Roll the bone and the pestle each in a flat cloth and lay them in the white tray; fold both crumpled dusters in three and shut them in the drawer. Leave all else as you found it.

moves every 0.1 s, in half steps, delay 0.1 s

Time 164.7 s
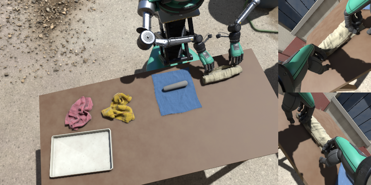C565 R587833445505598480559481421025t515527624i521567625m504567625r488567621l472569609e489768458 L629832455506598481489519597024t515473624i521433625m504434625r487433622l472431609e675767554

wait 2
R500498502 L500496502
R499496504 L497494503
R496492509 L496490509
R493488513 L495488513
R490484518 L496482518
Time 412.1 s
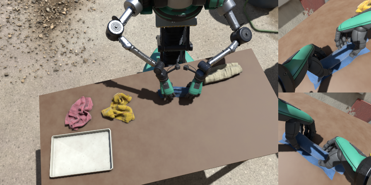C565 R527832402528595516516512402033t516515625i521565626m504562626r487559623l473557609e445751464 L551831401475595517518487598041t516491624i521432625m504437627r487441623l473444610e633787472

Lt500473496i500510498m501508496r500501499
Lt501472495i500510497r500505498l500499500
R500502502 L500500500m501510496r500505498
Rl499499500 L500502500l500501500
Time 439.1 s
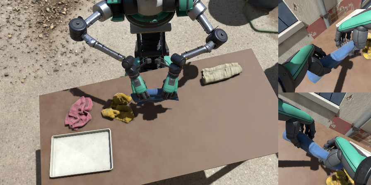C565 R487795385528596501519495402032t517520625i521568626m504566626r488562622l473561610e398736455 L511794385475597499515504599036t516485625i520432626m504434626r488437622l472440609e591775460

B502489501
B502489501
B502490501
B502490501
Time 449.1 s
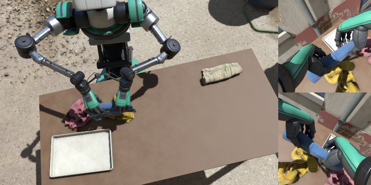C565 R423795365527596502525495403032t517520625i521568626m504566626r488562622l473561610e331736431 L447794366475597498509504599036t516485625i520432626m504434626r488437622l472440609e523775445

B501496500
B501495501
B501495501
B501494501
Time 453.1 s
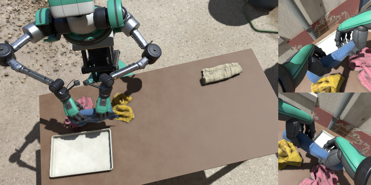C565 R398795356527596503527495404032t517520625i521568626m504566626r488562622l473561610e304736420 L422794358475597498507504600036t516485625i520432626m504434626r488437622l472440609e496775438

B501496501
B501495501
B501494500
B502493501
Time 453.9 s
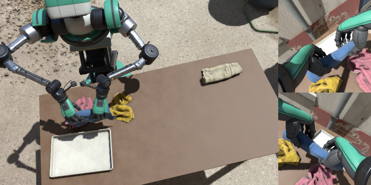C565 R394795355527596503527495404032t517520625i521568626m504566626r488562622l473561610e300736418 L418794356475597498507504600036t516485625i520432626m504434626r488437622l472440609e492775437

B502490501
B502490501
B502489501
B502489501
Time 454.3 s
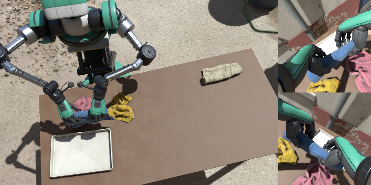C565 R390795354527596503527495404032t517520625i521568626m504566626r488562622l473561610e296736416 L414794355475597497507504600036t516485625i520432626m504434626r488437622l472440609e488775436

B503489501
B503489501
B503489502
B502488502
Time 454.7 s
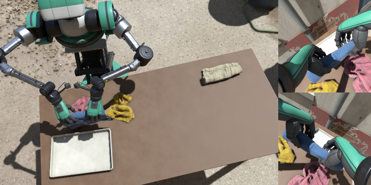C565 R386795352527596503527495404032t517520625i521568626m504566626r488562622l473561610e292736415 L410794354475597497506504600036t516485625i520432626m504434626r488437622l472440609e484775435

B502488501
B502489501
B503490501
B503490501
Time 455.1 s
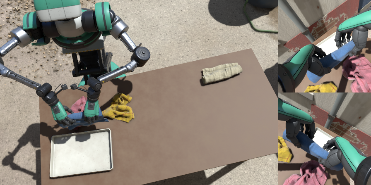C565 R382795351527596503528495404032t517520625i521568626m504566626r488562622l473561610e288736413 L406794352475597497506504600036t516485625i520432626m504434626r488437622l472440609e480775434

B502490501
B502490501
B502491501
B502491501
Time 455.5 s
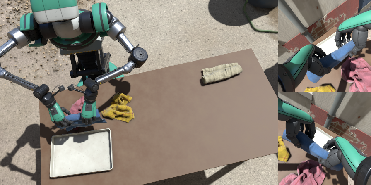C565 R379796349527596503528495404032t517520625i521568626m504566626r488562622l473561610e284736411 L403794351475597497506504600036t516485625i520432626m504434626r488437622l472440609e476775433

B501492501
B501493501
B501494500
B502495500
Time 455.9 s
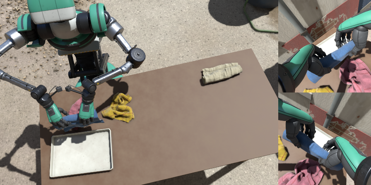C565 R376796348527596504528495404032t517520625i521568626m504566626r488562622l473561610e281736410 L400794350475597497505504600036t516485625i520432626m504434626r488437622l472440609e473775432

B501495500
B501496501
hold
B501499500
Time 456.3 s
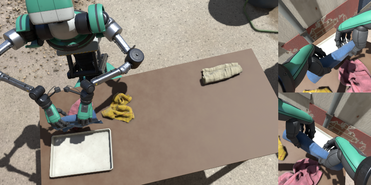C565 R374796348527596504528495404032t517520625i521568626m504566626r488562622l473561610e279736409 L398794349475597497505504600036t516485625i520432626m504434626r488437622l472440609e471775432

hold
hold
hold
hold
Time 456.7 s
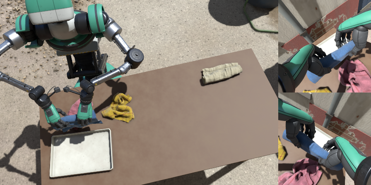C565 R374795347527596503528495404032t517520625i521568626m504566626r488562622l473561610e279736409 L398794349475597497505504600036t516485625i520432626m504434626r488437622l472440609e471775431

hold
hold
hold
hold
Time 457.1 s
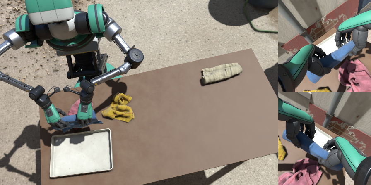C565 R374795347527596503528495404032t517520625i521568626m504566626r488562622l473561610e279736409 L398794349475597497505504600036t516485625i520432626m504434626r488437622l472440609e471775431

R500498496 L500498496
R499498490 L499498490
R501498478 L501498478
R500500468 L500500468
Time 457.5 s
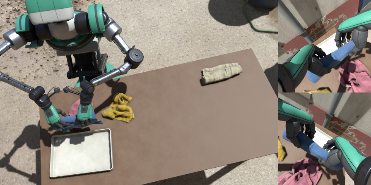C565 R374795346527596503528495404032t517520625i521568626m504566626r488562622l473561610e279736409 L398794348475597497505504600036t516485625i520432626m504434626r488437622l472440609e470775431

R501506460 L501506462500500498500
R499512460 L501512462
R500520464 L500520466
R500526470 L499526472
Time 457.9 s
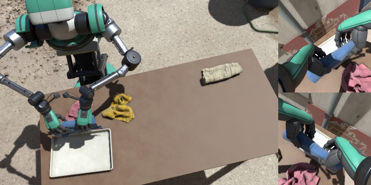C565 R374797339527596504529496404032t517520625i521568626m504566626r488562622l473561610e283738406 L398796341476597498505504600036t517485625i520432626m504434626r488437622l472440609e466775428

R501532476 L501532476
R501532478498502500500e517510490 L501534478
R501532478 L501534478
R501530476496500500500 L501530476498500500500
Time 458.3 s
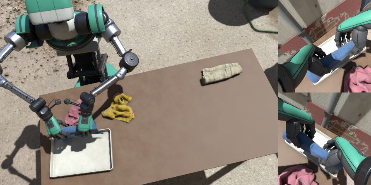C565 R374804333527596504528496404032t517520625i521568626m504566626r488562622l473561610e286741404 L398802335476597498505504600036t517485625i520432626m504434626r488437622l472440609e463776426

R501528474496500500500m500489496 L501526476496500500500
R503526474496500500500 L503526476
R503524474496502500500 L503526476496498500500
R503524474496502500500 L503526474496500500500
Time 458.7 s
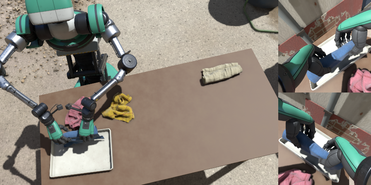C565 R375810328527596502528494404032t517520625i521568626m504566626r488562622l473561610e289745402 L399809330476597496505505600036t517485625i520432626m504435626r488437622l472440609e460778425

R503524474496500500500 L503526474496500500500
R503524474494500499500l500499500 L503526474496500500500
R503524474 L503524476
R503524474496500500500 L503524476496500500500
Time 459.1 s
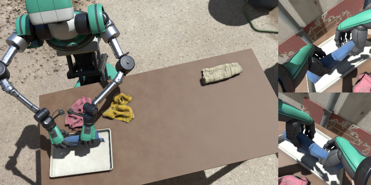C565 R375816323528596500528491404032t516520625i521568626m504566626r488562622l473561610e293749401 L399814324476597494505508600036t517485625i520432626m504435626r488437622l472440609e457780424

R503524474496500500500 L503524476496500500500
R503522474494500499500 L503524474494500499500
R503520474492502499500 L503520476494500499500
R503518476492500499500e523512495 L503518476494500499500
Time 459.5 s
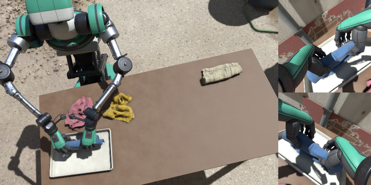C565 R376821317528596497528489405032t516520625i521568626m504566626r488562622l473560609e298753399 L400820319477597491506511599036t517485625i520432626m504435626r488437622l472440609e453781423

R503516478492500499500 L503516478492498499500
R503512478492500499500 L502514480492498499500
R503514478492502499500 L502514480492500497500
R503514478490502499500 L503514478492500497500
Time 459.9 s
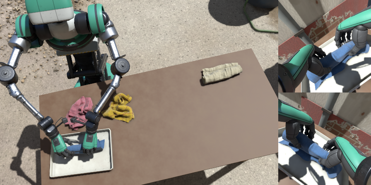C565 R376825312528596492528484405032t516520625i521568626m504566626r488562622l473560609e302756399 L401824314477596486505515599036t517485625i520432626m504435626r488437622l472440609e450782422

R503514476490500499500 L501512478490500499500
R503514478490500499500 L502512480490500499500
R502510480490500499500 L502510482492500499500
R504508484490500499500 L502510484492500499500r500504499
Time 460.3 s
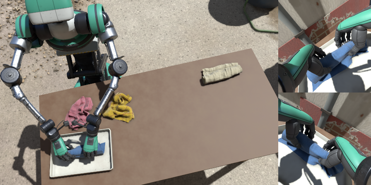C565 R377828307529595487528478406032t516520625i521568626m504566626r488562622l473560609e305760398 L401827309478596480506521598036t517485625i520432626m504435626r488437622l472440609e446782421

R502508486492500499500 L499508488492500499500
R501506490492500497500 L499506492492500499500
R501504494r500496499 L499502494
R500504496496502500500t501531491 L500500496496500500500
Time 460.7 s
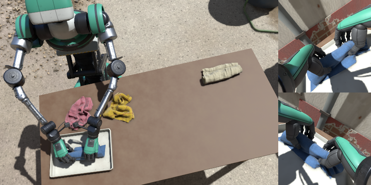C565 R377830304530594481528473408032t516520625i521567626m504566626r488562622l473560609e307762398 L402829306479595475506526596036t517485625i520432626m504435626r487437622l472440609e444783420

hold
L500498500
hold
hold
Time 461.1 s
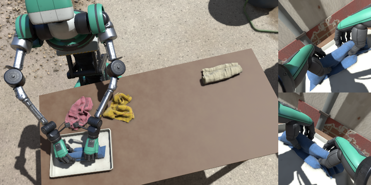C565 R377830304530593480527471408032t516520625i521568626m504566626r487562622l473560609e308763398 L402829305479594473506528596036t517485625i520432626m504435626r487437622l472440609e443783420

hold
R500504498
hold
R500506500 L500500500
R500508500r501495498 L500502500
R500510498 L498504502
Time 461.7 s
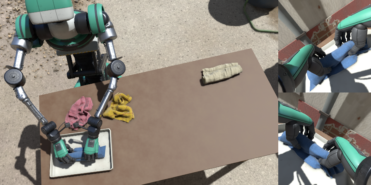C565 R377830304530593480527471408032t516520625i521568626m504566626r487563622l473560609e308763398 L402830305479594473506528596036t517485625i520432626m504435626r487437622l472440609e443783420

R500498500 L500498500
Rr500496499
hold
hold
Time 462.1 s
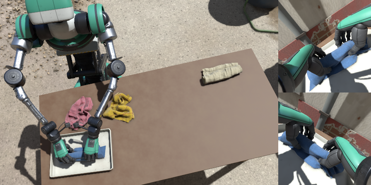C565 R377830303530593480527471408032t516520625i521568626m504566626r487563622l473560609e308763398 L402830305479594474506528596036t517485625i520432626m504435626r487437622l472440609e443783420

L500498502
hold
Rr501495498
R500498498 L500496500
R500496496 L498494498
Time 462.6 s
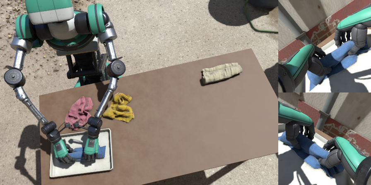C565 R377830304530593480527471408032t516520625i521568626m504566626r487562622l473560609e308763398 L402830305479594474506528596036t517485625i520432626m504435626r487437622l472440609e443783420

R501492494498498500500r500496499 L498490496
R501490490 L499486492
R503486488 L501484490498500500500
R504486486498500500500 L502484486
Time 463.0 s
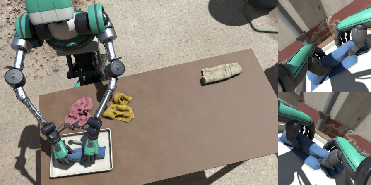C565 R378829302530593479528471409032t516520625i521568626m504566626r487562622l473560609e309763398 L402828304479594474506528596036t517485625i520432626m504435626r487437622l472440609e443782420

R504488484496500500500r501495498 L502486484496500500500
R504494480494500499500 L500490482496500500500
R505498478494500499500 L500496480494500499500
R505500478494500499500r500496499 L500498480
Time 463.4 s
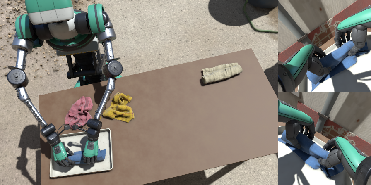C565 R378827298531592477528468409032t516520625i521567626m504566626r487562622l473560609e312763398 L402826300479593471506531595036t517485625i520432626m504435626r487437622l472440609e440780418

R505500478 L500500480496500500500
R504504480496500500500 L500502482496500500500
R504506484496500500500r501495498 L500506484496500500500
R503510488 L499508488
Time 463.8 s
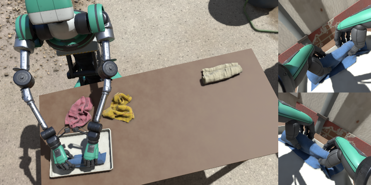C565 R379828294531592475528466410032t516520625i521567626m503566626r487562622l473560609e318767399 L403827296479593469506533594036t517485625i520432626m504435626r487438622l472440609e433778416

R503508492 L499506494
R502506496r500496499 L498504498
hold
hold
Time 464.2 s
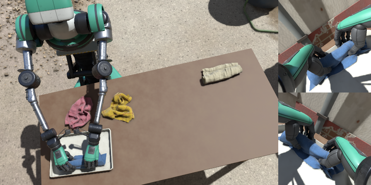C565 R379830292531592474528465410032t516520625i521567626m503566626r487562622l473560609e324771400 L403829295479592468505534594036t517485625i520432626m504435626r487438622l472440609e426774414

hold
Rr501495498
L498498500e486490498
R502504502 L498500500e482488498
Rr500496499 Le484490498
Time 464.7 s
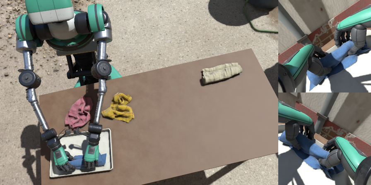C565 R379830292531592474528465410032t516520625i521567626m503566626r487562622l473560609e324771400 L403829294479592468505534594036t517485625i520432626m504435626r487438622l472440609e424773414

L498502502
R502506500
L498502502
hold
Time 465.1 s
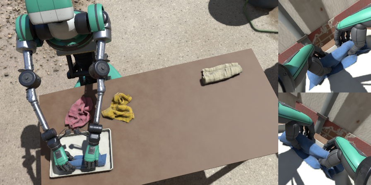C565 R379830292531591474528465410032t516520625i521567626m503566626r487563622l473560609e325771400 L403829294479592468505534594036t517485625i520432626m504435626r487438622l472440609e422772414

hold
Rr501495498
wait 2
R500506502t501528493i500487496m501491497r501497499l500501500 Lt500471494i500516495m501509497r500503499l500499500e510508501
R500508504t500518496i500494498m501497498r500502499l499507500 Lt499480496i501508497m500502498r500497499l500493500
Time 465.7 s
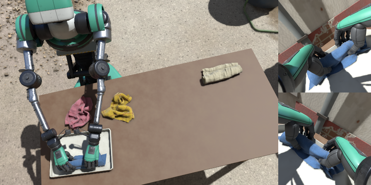C565 R379830292531591474528465410032t516520625i521567626m504566626r487563622l473560609e325772401 L403829294479592468505534594036t517485625i520432626m504435626r487438622l472440609e422772414

Rt499506499i500502499m500504499r500508500l500511500 Lt498491499i501498499m500495499r500491500l501490500e498500500
R500506502t499501500i500504500m500506499r500509500 Lt498495499i501495499m500492499r500491500l501490500
Ri500503500m500505499r500508500l500508500 Lt498495500m500493500r500492500l500491500
R500502502t499500500r500503500 Lt499496500i500498500m500496500l500493500
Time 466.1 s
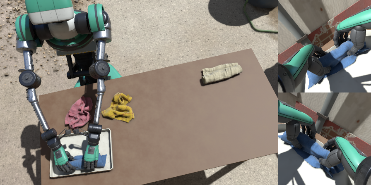C565 R379831292531591474528465410035t516521625i521572626m504571625r487571622l473571610e324772400 L402829294479592468506534594039t515482624i521427625m504428625r487429622l473430610e422773414

Rm500501500r500501500 Li500499500m500499500
Lt500497500
R500498500 Li500501500m500501500
Rm500499500
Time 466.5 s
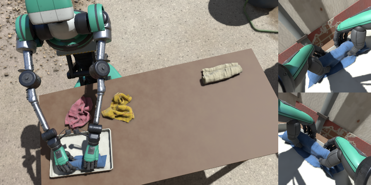C565 R379831293531591474528465410037t515521625i521573626m504573625r487573622l472574610e324772400 L403829294479592468506534594039t515480625i521425625m504426625r487426621l473424610e422773414

Li500502500
Rt499498499i500501499m500501500r500502500l500502500 Lt500500499i500500499m500498500r500498500l500498500
Rt499492499i500507499m500508500r500508500l500508500 L500498500t500506499i500494499m500492500r500492500l500492500
R500498500t500487500i500511500m500512500r500512500l501510500 Lt499513500i500488500m500488500r500488500l500491500
Rt500490500 L500496500t500512500i500490500m500491500l500493500
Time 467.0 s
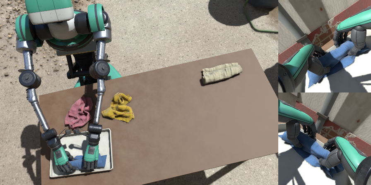C565 R379831293531592474528465410041t515519624i521575625m504575625r487576622l472577610e324772400 L403829295479592468506534594042t515481624i521424625m504424625r487424622l473421610e422773414

R500498502l500505499 Lt500507500i500495500l500496500
Ll500497500
Li500501500
R500496500l500501500 L500498500e512506501
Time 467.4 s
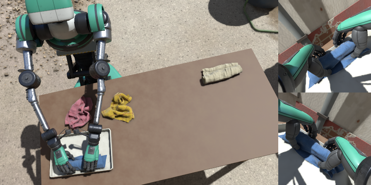C565 R379830293531591474528465410059t515510624i521584625m504584625r487585622l472586609e324772400 L403829294479592468506534594062t515492624i521414625m504415625r487414622l473413610e422773414

L500496500l499498499e516508502
R500494500 L500494500t500499500e516508502
R500490500 L498490500e514504502
R498486500 L500488502l500498499e518504502
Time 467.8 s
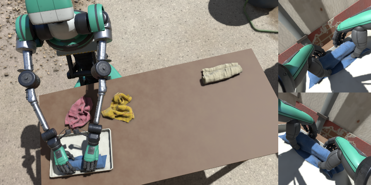C565 R379830293531592474528465410060t515509624i521584625m504584625r487585622l472587609e323771400 L403828294479592468506534594062t515492624i521415625m504415625r487414622l472413610e424774414

R500484502 L500484502l500498499e522504503
R500478502 L500478502l500498499
R500474502 L500474500l499497499
R498468500 L500468500l499497499
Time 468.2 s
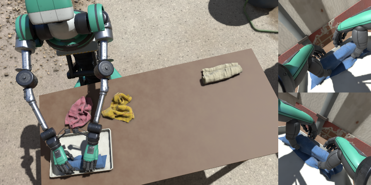C565 R379827293531591474528465410060t515509624i521584625m504584625r487585622l472587609e321769399 L403826294480593468506534594062t515492624i521415625m504415625r487414621l473415610e429775414

R500466502 L500466500
R500464500 L500466502
R500468502 L500468502
R500476502 L500474500
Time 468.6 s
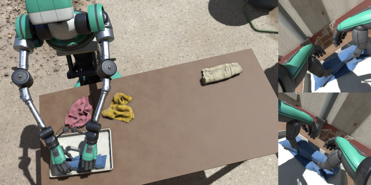C565 R379820292531591474528465410060t515509624i521584625m504584625r487585622l472587609e317764398 L403819294479592468506534594062t515492624i521415625m504415625r487414621l473415610e433774414

R500482500 L500480500
R500488500 L498488500
hold
hold
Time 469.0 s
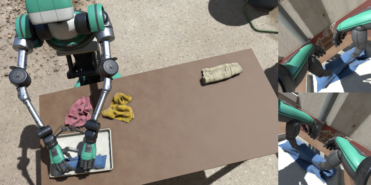C565 R379816293531591474528465410060t515509624i521584625m504584625r487585622l472587609e316762398 L403815294480592468506534594062t515492624i521415625m504415625r487414622l473415610e435773414

hold
L503494504
R500498502 L507488511
R500496504 L515480522
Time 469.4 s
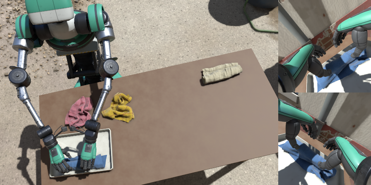C565 R379816293531591474528465410060t515509624i521584625m504584625r487585622l472587609e316762398 L403815295480592468506534594062t515492624i521415625m504415625r487414621l473415610e435773414

R500492504 L520470533
R501492506 L529462544
R501490506500502500500 L530458550e581502530
R505492509498504502500e496476498 L529460558502498498500
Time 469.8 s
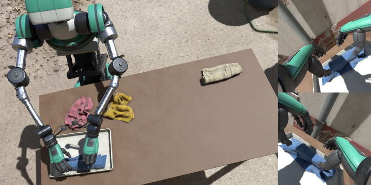C565 R379815293531591474528465410060t515509624i521584625m504584625r487585622l472587609e314760398 L408808302480592467505534594062t515492624i521415625m504415625r487414621l473415610e448776418

R509496509498506504500e502474498 L525464563504496497500
R517500512497508506500e508482499 L522472569507494495500
R519500510495510507500 L520478571509492493500
R523498509493510507500 L518480571509490493500
